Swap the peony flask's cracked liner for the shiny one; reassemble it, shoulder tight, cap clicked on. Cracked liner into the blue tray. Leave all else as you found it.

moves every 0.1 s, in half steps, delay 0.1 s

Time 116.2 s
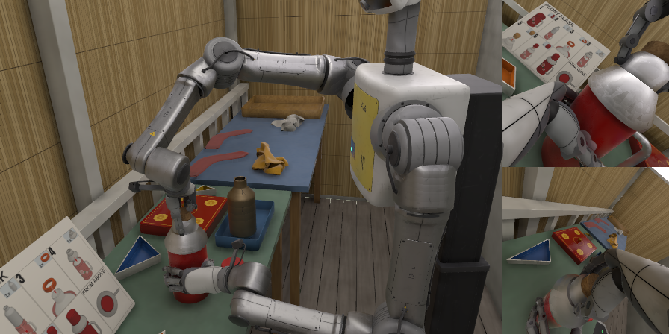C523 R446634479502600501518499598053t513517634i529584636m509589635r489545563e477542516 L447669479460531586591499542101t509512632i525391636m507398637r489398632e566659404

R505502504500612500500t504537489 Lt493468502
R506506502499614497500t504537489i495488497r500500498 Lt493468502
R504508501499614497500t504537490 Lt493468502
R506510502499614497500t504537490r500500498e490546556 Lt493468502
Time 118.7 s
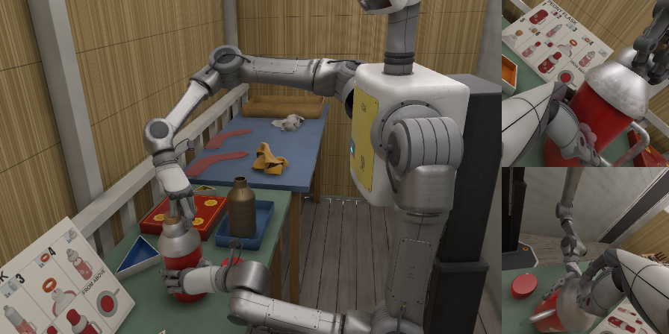C523 R448632480499600498546498411024t516533632i524562631m512584635r489549563e479549566 L446668478460531586590495543101t509506633i522386634m506393635r488394631e566660406

R494492494t498491500i501512502m498506500r500499502 Lt500466501
Rt497483501i501522503m498509500r500496505 Lt500466501i502522505
Rt496478501i501527502m497512500r500496506 Lt500466501
R499494496t497481500i500528500m496514499r500497505 Lt500466501
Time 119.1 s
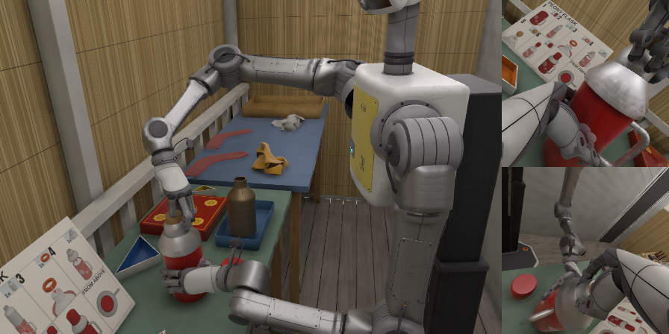C523 R447631479499600498546499411052t514519633i526581634m510593635r489546567e478549566 L446669479460531586590496543100t509507633i524387635m507393635r489394631e567660407

Rt497483499i500519499m497510500r500499503 Lt501465502i499520505
Rt499491500i500507500m499507500 Lt501465502m499513500
R502494501t499495501i500502501m500507501r500500501 Lt502464502m499512500
R502490501t499495501i500503501m500507500 Lt502463502m499510500r500504501
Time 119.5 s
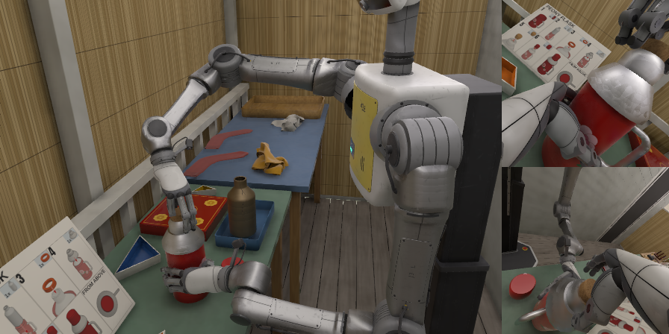C523 R447631479499600498546499411088t510500633i526603634m507606635r489544571e478548566 L446669479458532585590500544102t509510632i524388635m507396636r489396631e567660407

R504480501i500504501m500505500 Lt502463502r500503501
R504470499e501480496 Lt503463502
R503460499m500499500 Lt503463502i498520504r500504501
R503458499 Lt503463502
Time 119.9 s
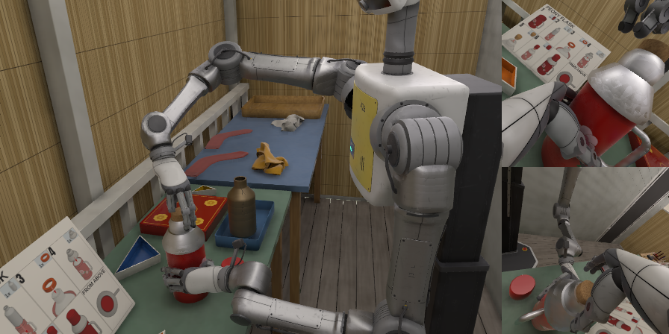C523 R447626479499600498546499411098t510495634i526607636m507612635r489544571e479544566 L446669479458532585590500544102t509510632i524388635m506396636r489396631e567660407

R504464501m500498500 Lt503463502
R502468501m500498500 Lt504462502r500503500
R502478501m500497500 Lt504462502
Rm500497500 Lt504462502
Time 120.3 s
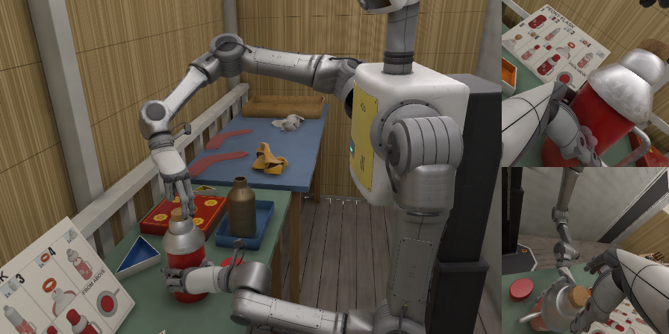C523 R447620479498600498546499411097t510495634i526607636m507610635r489544571e480540566 L446669479458531585590500544102t509510632i523387634m506396636r488396631e567660407

R504496499m500497500 Lt504462502m500509499r500504500
Lt505462502
hold
hold
R515490505503478497500t500498500i500502500m500502500 Lt505462502r500503501
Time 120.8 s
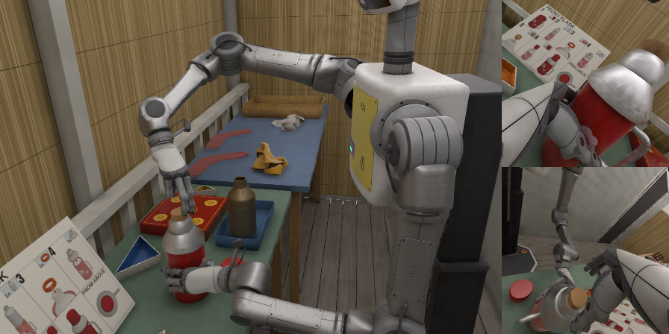C523 R447618479499600498546499411095t510495634i526607636m507607635r489544571e480540566 L446669479458531585590500544102t509510632i523387634m506396635r488396631e567660407

R532482513504454493500 L503498499499500502500
R547480518508432490500 L504498499
R556484523512420489500 L504498501499500502500
R562492523516414491500 L506498502499500502500
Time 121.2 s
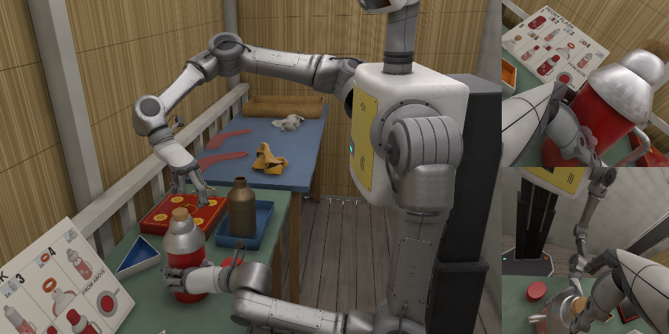C523 R456615483504600504579499439099t509493634i526609636m507608635r489544571e478539559 L447669479458531585590502544102t509510632i523387634m506396635r488396631e567660406

R564502523517412493500 L506498502497500501500i498520504
R562516523518412496500e490488423 L504498501499500502500
R558528522518412496500
R554540520520412498500 L503498499500500500500
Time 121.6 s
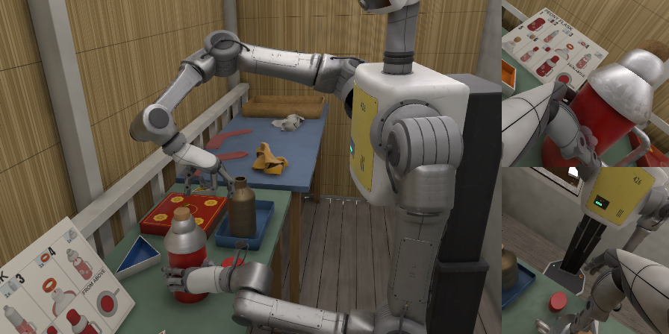C523 R468618488500599517600500498099t509493634i526609636m507608635r489544571e476537546 L447669479457531585590504544102t509510632i523387634m506396635r488396631e568660406

R547548518518412502500
R541554516517412506500
R537558515516412508500 Lt507461502i498520504m501509500r501503500
R532562513515414511500e506500418
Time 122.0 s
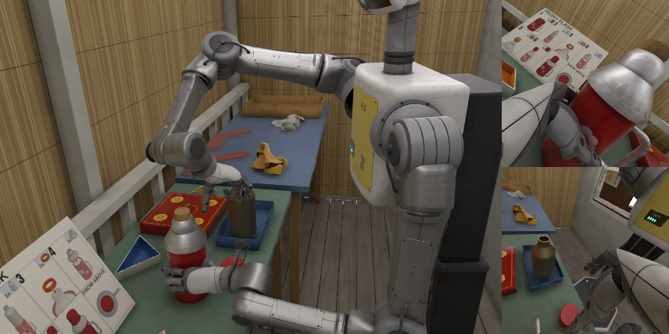C523 R475630492483596523582500558099t509493634i526609636m507608635r489544571e476537531 L447669479457532585590504544102t509510632i523387634m506396635r488396631e568660406

R528562511513412513500 Lt507461502
R524564510510412514500 Lt508461502r500504500
R520564511508412515500 Lt508461502i497520504
R517566512506414515500e505532449 Lt508461502
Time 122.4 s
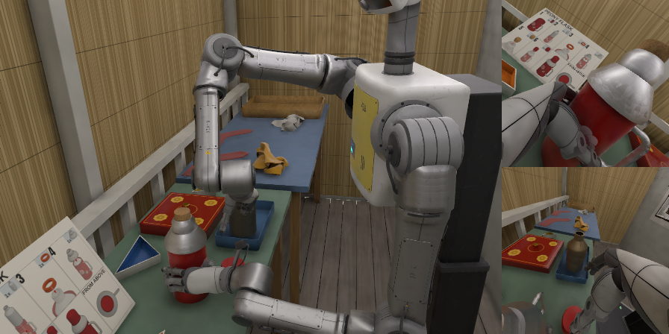C523 R479643494461591512532500595099t509493634i526609636m507608635r489544571e478537515 L447669479457532585590504544102t509510632i523387634m507396635r488396631e568660406

R515566511503412516500e490566486 Lt508461502r500503501
R513568511499412516500e484586511 Lt508461502
R511568512497414516500e486594523 Lt509461502r501504501
R507566511495416515500e484594547 Lt509461502
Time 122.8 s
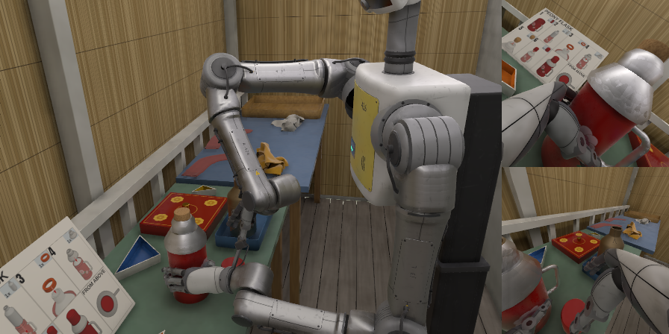C523 R480658495453587485469500595099t509493634i526609636m507608635r489544571e476553515 L447669479457532585590504544102t509510632i522387634m507396635r488396631e568660406

R506562508491420514500e489584558 Lt509461502i498519504r501503500
R506548508492438512500e494562549 Lt509461502r500503500
R506530506493456508500e499542542 Lt509461502
R504516501496476505500e499524529 Lt509461502m500510500r500504500
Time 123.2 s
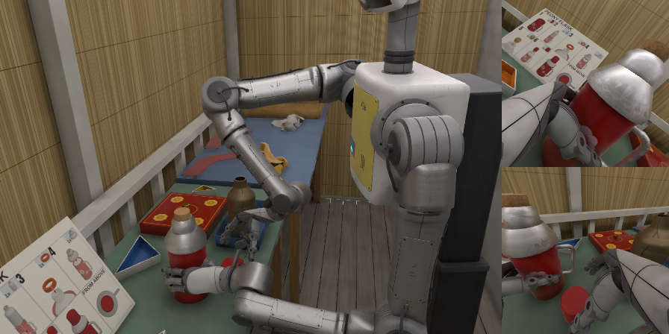C523 R481668495459582460430500571099t509493634i526609636m507608635r489544571e474566525 L447669479457532585590504544102t509510632i522387634m507396635r488396631e568659406

R502506501e500510513 Lt510461502
R502500501499498502500 Lt510461502
R504500501 Lt510461502r500503500
Lt510461502
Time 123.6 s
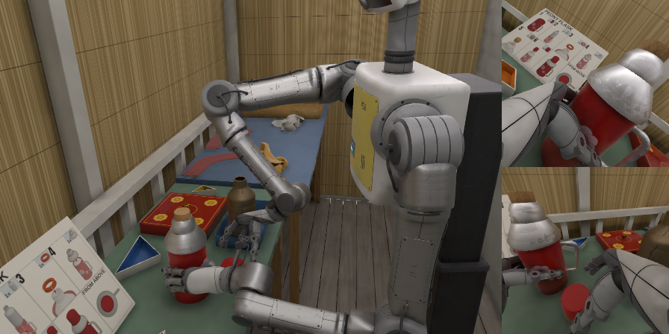C523 R481669495460581457427500568099t509493634i526609636m507608635r489544571e474567526 L447669479457532585590504544102t509510632i522387634m506396636r488396631e568659406

Lt510461502r501502501
R500502500t500501500i500499500m500498500 Lt510461502
R494514494t501505500i500495500m500495500 Lt510460502r500504501
R488530485m500495500 Lt511460502
R487540483t501504500i500496500m500495500e503538509 Lt511460502r500503500
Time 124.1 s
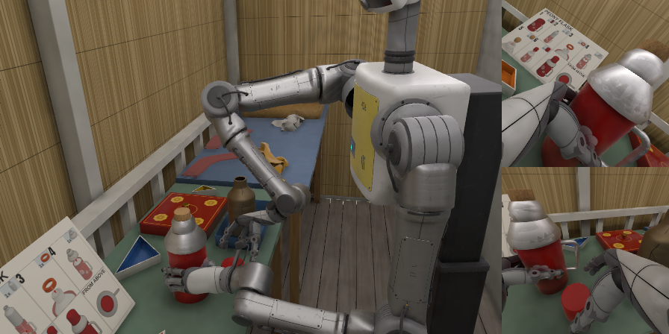C523 R480671494460581457427500568092t510497634i526605636m507605635r489544571e475570526 L447669479457532585590504544102t509510632i522387634m506396636r488396631e568659406

R490542486t501504500i500496500m500495500e502546524 Lt511460502
R496538494t501504500i500496500m500495500e504544525 Lt511460502
R499530497t501504500i500496500m500495500e504528508 Lt511460502r500504500
R502518501t501504500i500496500m500495500e503516505 Lt511460502
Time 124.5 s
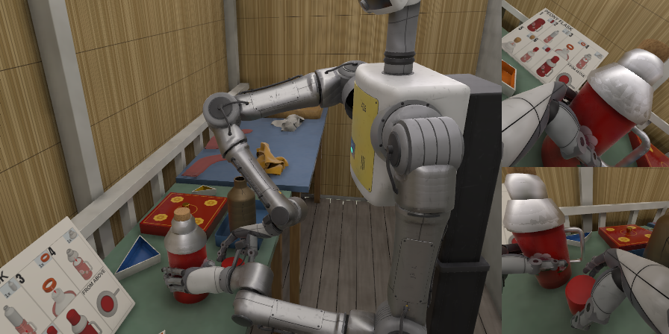C523 R477680491460581458427500569081t511502634i526600636m507599635r489544571e476579529 L447669479457532585590504544102t509510632i522387634m506396636r488396631e568660406

Rt501504500i500496500m500495500e501506504 Lt511460502i497519504
Rt501504500i500496500m500495500 Lt512460502r500503500
Rt501504500i500496500m500495500 Lt512460502
Rt501504500i500496500m500495500 Lt512460502r501502501
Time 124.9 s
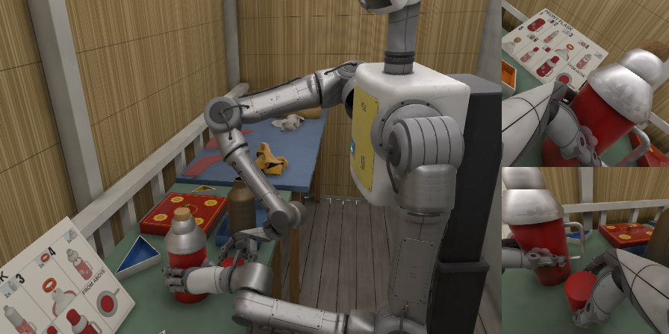C523 R477681491460581457427500568070t511507634i526595636m506592635r489544571e476580529 L447669479457532585590504544102t509510632i522387634m506396636r488396631e568660406

Rt500500501i500496500m501500500 Lt512460502
Rt500499500i500496500m500501500 Lt512460502r500504501
Ri500496500 Lt512460502
Rt500499500i500501500 Lt512460502r500503500
Rt500513500i500495500m500493499r500500499 Lt512460502
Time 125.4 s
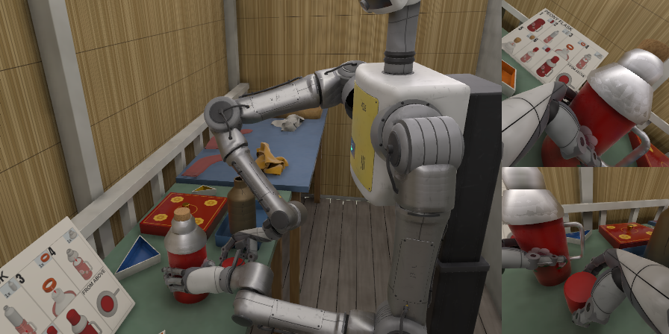C523 R477681491460581457427500568068t511506634i526590636m507592635r489544571e476579529 L447669479457532585590504544102t509510632i522387634m506396636r488396631e568660406

Rt501527498i499488499m500486498r500500497 Lt512460502
Rt502537493i498481497m500482496 Lt512460502i498518504r500504500
Rt502535493r500500497 Lt513459502
Rt502537493i498480497m500481496r500500497 Lt513459502
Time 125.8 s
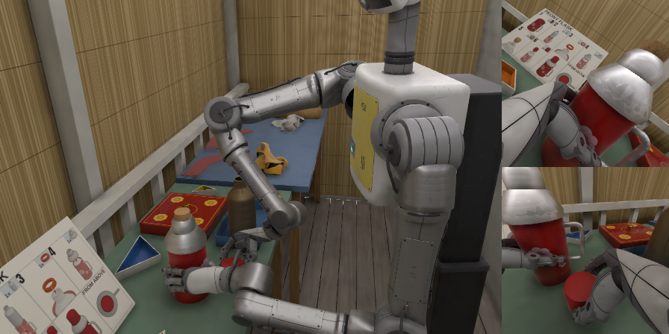C523 R477681491460581457427500568063t512510634i526589635m507589635r489544568e476579529 L447669479457532585590504544102t509510632i522387634m506396636r488396631e568660406

R502494501t502536493r500500497 Lt513459502r500503500
R502472501t502536493r500501497 Lt513459502
R502446501t502537493r500501497 Lt513459502
R500420500t502537493r500501497 Lt513459502r501502501
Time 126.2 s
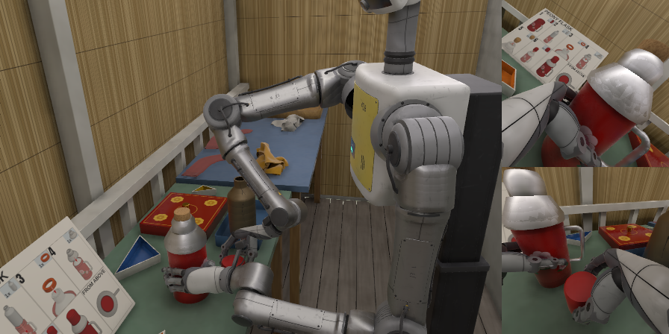C523 R478676491460581457427500568063t512510634i526588635m507589635r489545564e475575530 L447669479457532585590504544102t509510632i522387634m506396636r488396631e568660406

R498402499t502537493r500501497 Lt513459502
R496390499t502537493 Lt513459502r500504501
R494388498t502537493r500501499e499394515 Lt513459502
R491388495t502537493r500501499e505390516 Lt513459502r500503500
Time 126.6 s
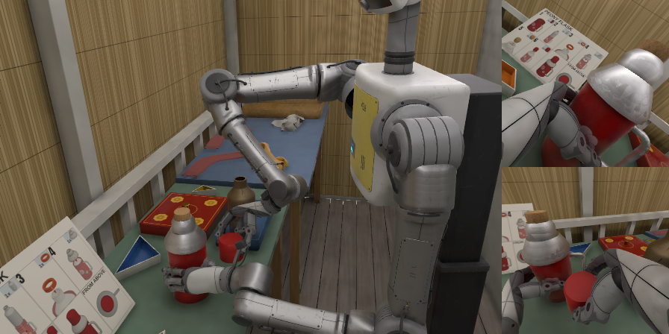C523 R477654491460581458427500569062t512510634i526588635m507589635r489546561e474555532 L447669479457532585590504544102t509510632i522387634m506396636r488396631e568660406

R487388494t502537493e512386521 Lt514459502
R483388494t502537493e520386528 Lt514459502
R479390493t502537493e527386534 Lt514459502r500504500
R470392488500502500500t502537493 Lt514459502m500510500
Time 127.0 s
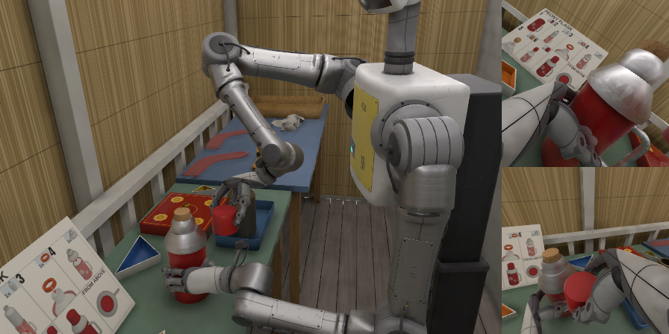C523 R473631489460581458427500569062t512510634i526588635m507589635r489547560e477531537 L447669479457532585590504544102t509510632i522387634m506396636r488396631e568660406

R461398485t502537493 Lt514459502
R449408481t502537493 Lt514459502r500503500
R437422479t502537493 Lt514459502
R430448475t502537493 Lt514459502r500502500
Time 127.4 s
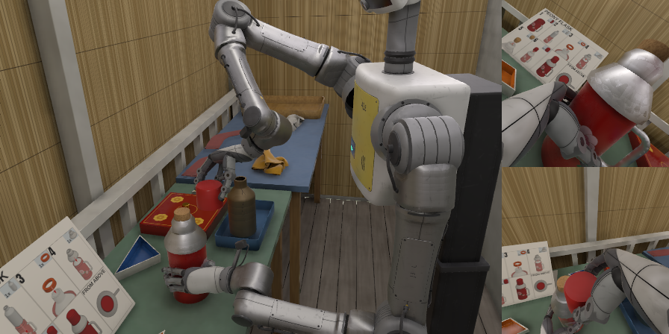C523 R464614486459581458428500569062t512510634i526588635m507589635r489547560e483517544 L447669479457532585590504544102t509510632i522387634m506396636r488396631e568660406

R429478474t502537493e506492508 Lt514459502
R437508479t502537493e494514494 Lt514459502
R454530485t502537493 Lt514459502
R477540492t502537493 Lt514459502
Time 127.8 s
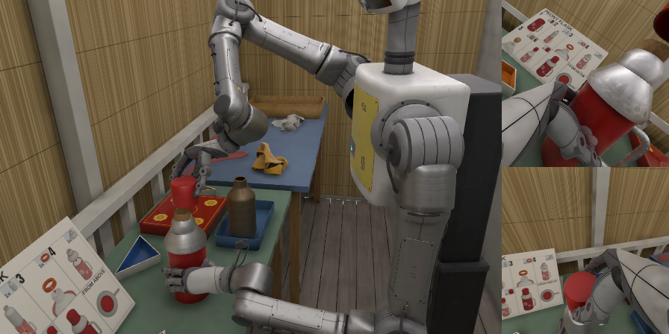C523 R449612481460581458428500569062t512510634i526588635m507589635r489547560e484515545 L447669479457532585590504544102t509510633i522387634m506396636r488396631e568660406

R494540498t502537493 Lt515458502
R504528501t502537493 Lt515458502
R504514501t502537493 Lt515458502
Rt502537493 Lt515458502i498517504
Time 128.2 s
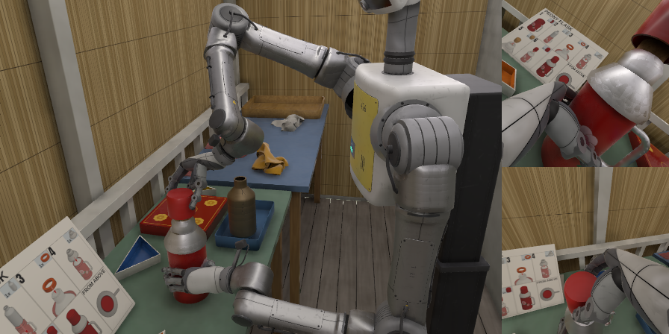C523 R448618480460581458428500569062t512510634i526588635m507589635r489547560e482519544 L447669479457532585590504544102t509510633i522387634m506396636r488396631e568660406

Rt502537493 Lt515458502
R504498501t502537493 Lt515458502
Rt502537493 Lt515458502
R504500501t502537493 Lt515458502
R503516503501502498500t502537493 Lt515458502
R503532505501502496500t502537493 Lt515458502
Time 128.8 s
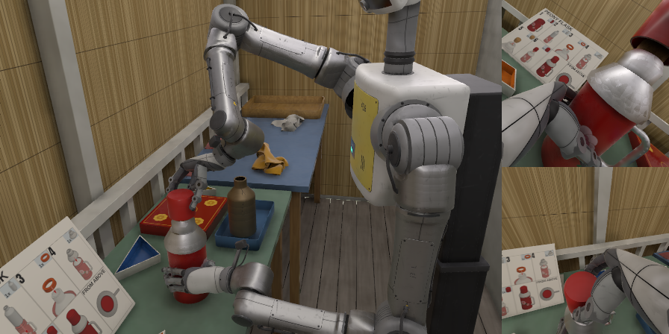C523 R448620480460581458428500570062t512510634i526588635m507589635r489547560e481521543 L447669479457532585590504544102t509509633i522386634m506396636r488396631e568660406

R501538503t502537493 Lt515458502
R502538501t502537493 Lt515458502
R502530501t502537493 Lt515458502
R504522501t502537493 Lt515458502
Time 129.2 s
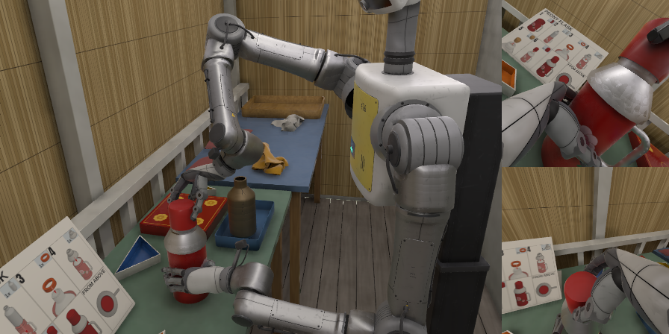C523 R448628481460582459428501570062t512510634i526588635m507589635r489547560e479527542 L447669479457532585590504544102t509509633i522386634m506396636r488396631e568660406

R504518501t502537493 Lt515458502
R504518501t502537493 Lt515458502
R504518501t502537493e496510494 Lt515458501r500503501
R502514501t503537493 Lt515458501
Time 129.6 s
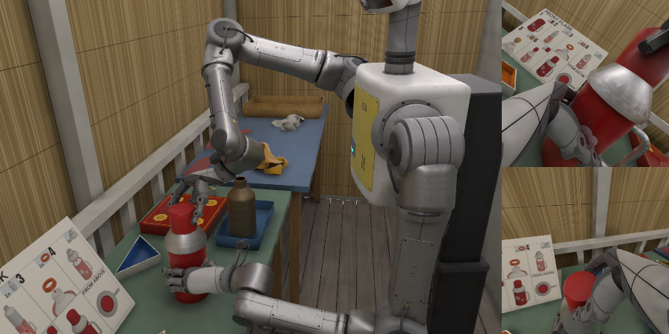C523 R448629481460582459429500570062t512510634i526588635m508589635r489547560e478529541 L447669479457532585590504544102t509509633i522386634m506395636r488396631e568660406

R502506501t503537493 Lt515459501r500504501
R504498501501498498500t503537493 Lt515459501
R502494501t503537493 Lt515459501
R504492501t503537493 Lt515459501
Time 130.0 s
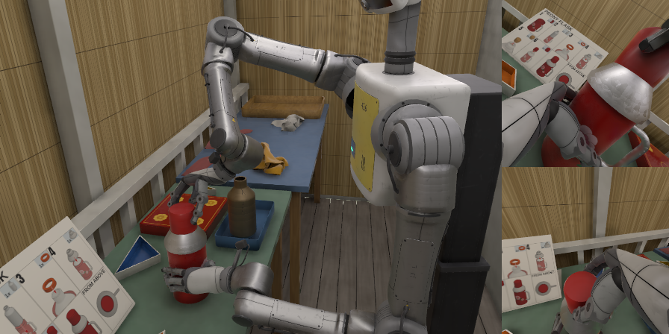C523 R448629481461582458428501569062t512510634i526588635m507589635r489547560e479528541 L447669479457532585590504544102t509509633i522386634m506395636r488395631e568660406

Rt503537493 Lt515459501
Rt503537493i498481497 L502498501t515459501
Rt503537493 Lt515459501
Rt503537493 Lt515459501
R504498501t502537493 Lt515459501
Rt502537493 Lt515459501
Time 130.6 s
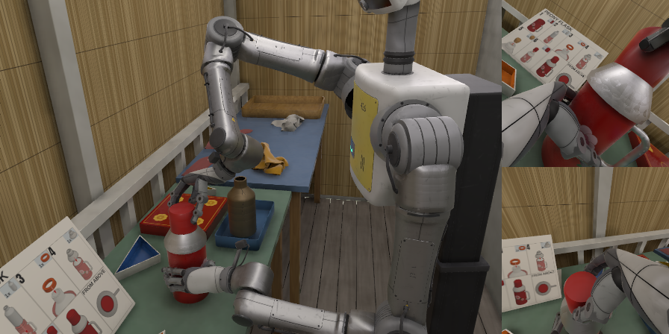C523 R448629481461582459428500569062t512510634i526588635m507589635r489547560e479528541 L447669479457532585590504544102t509508633i522385634m506395636r488395631e568660407

Rt502537493 Lt515459501
Rt502537493 Lt515459501
R502498501500500500500t502537493 Lt515459501
Rt502537493 Lt515459501
Rt502537493 Lt514459501
Rt502537493 Lt514459501
Rt502537493 Lt514459501
Rt502537493 Lt514459501
Rt502537493 Lt514459501
Rt502537493 Lt514459501
Rt502537493 Lt514459501
Rt501521498i499489499m500489498 Lt508477503i498510503m500506500r500502500
R504496501t500502500i500499500m500499500 Lt501498500i500501500m500501500r500501500
Rt500499500i500501500m500501500 Lt500501500i500499500m500499500r500499500
Li500499500
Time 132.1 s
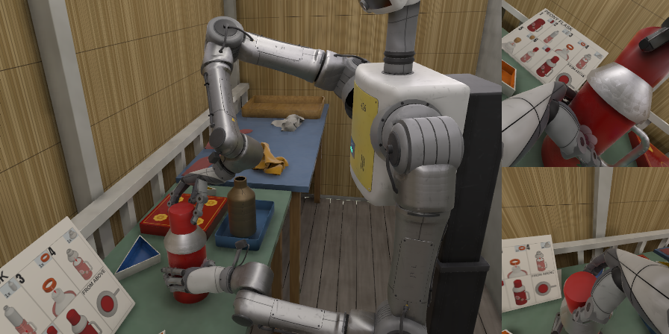C523 R448629481461582459428500570066t512508634i526590635m507590635r489547560e479528541 L447669479457532585590504544104t509511632i522385634m506394636r488395631e568660407

R504498501t500500499i500501500m500501500 Lt500499501i500498499m500499500r500499500
Rt500499500 Lt500499501m500499500r500498500
R504488501t499496500i500504500m500504500 L502496501t500502499i500495497m500496500r500495500
R502466501t499495500i499508500m500508500r500498505 Lt499506497i501493496m500489497r500489498
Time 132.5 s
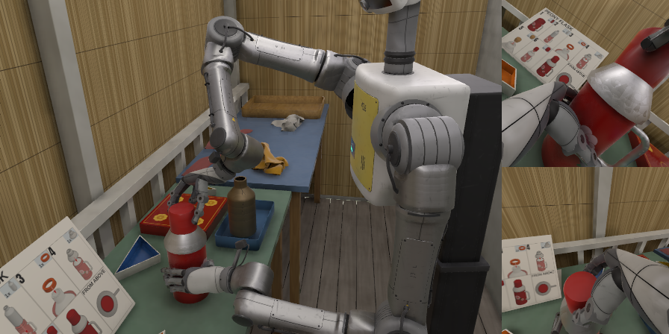C523 R448628481461582459428500569069t511507634i526591635m507592635r489547560e479528541 L447669479457532585590503544104t508514632i522383633m506392636r488393631e568660406

R507446504t499494500i499510500m500510500 L504496495t499508495i502492494m500487495r501486495
R516440516t499493500i500510500m500510500r500499506 L510496484t499510493i502491493m500487493r501487493
R527442526t499491500i500509500m500510500r500499506 L516494472t499511494i501490492m500489492r501489493
R538444538i500506500m500506500r500499505 L520490467i501490492m500489492r500490492
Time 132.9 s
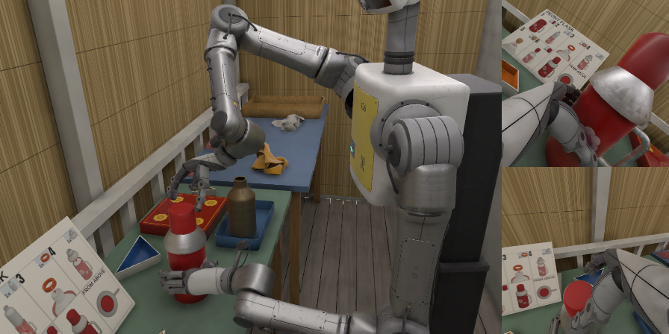C523 R451616484461582459428500569093t510497634i526606636m507606635r489544568e483518547 L449669476457532585590503544104t507527624i524371624m506375628r489375624e570659403

R541450541r500499503 L522486459t500505495i501492493m500491493r500492494
R538458538r500500502e528460537 L529480446t500502497i500497497r500494495e529492463
R527472528 L534474437r500497498
R515486513 L536472432i500502502
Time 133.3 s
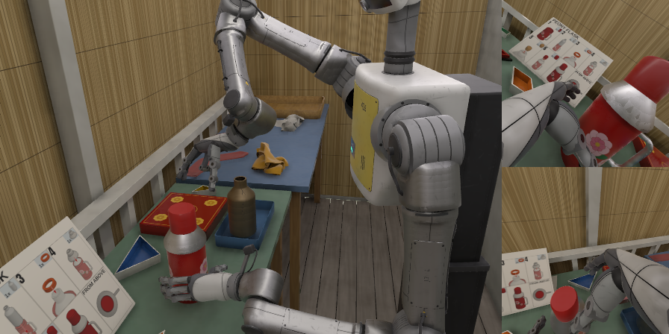C523 R458608491460582458428500569099t509493634i526609636m507608635r489544571e488510554 L454665465457532585590503544104t506532620i525364618m506366621r489366617e576658396

L532474437i500503503
L527480450i500502502
L519486468
R501498503 L509492486
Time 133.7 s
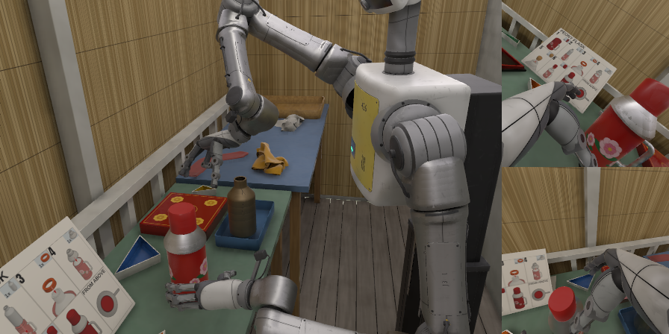C523 R458608491461582459428500569099t509493634i526609636m507608635r489544571e489509555 L460661454457532585590503544104t506532620i525366620m506366621r489366617e582654385

hold
hold
hold
hold
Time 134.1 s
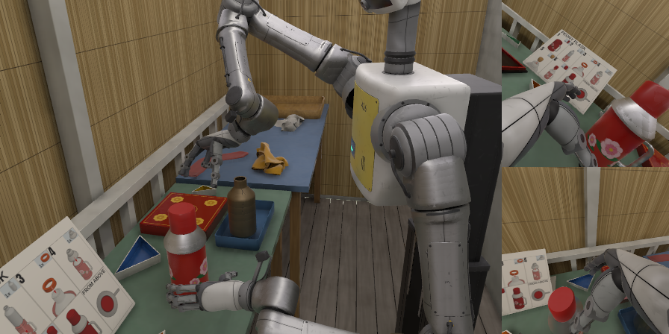C523 R458607492461582459428500569099t509493634i526609636m507608635r489544571e489509555 L460661454457532585590503544104t506532620i525366620m506366621r489366617e582654384

hold
hold
hold
hold
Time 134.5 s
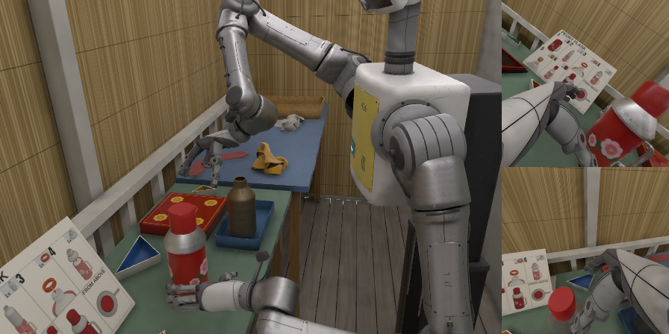C523 R458607492461582459428500569099t509493634i526609636m507608635r489544571e489509555 L460661454457532585590503544104t506532620i525366620m506366621r489366617e582654384

hold
hold
hold
hold
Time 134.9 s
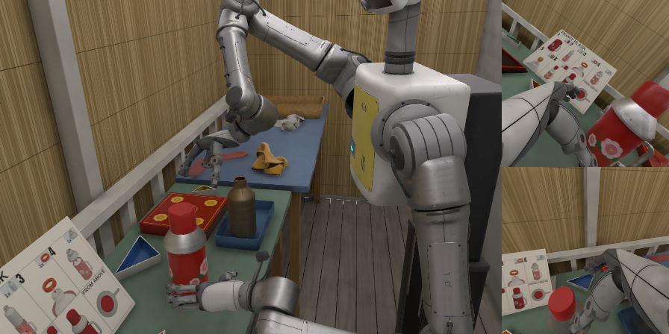C523 R458607492461582459428500569099t509493634i526609636m507608635r489544571e489509555 L460661454457532585590503544104t506532620i525366620m506366621r489366617e582654384

done
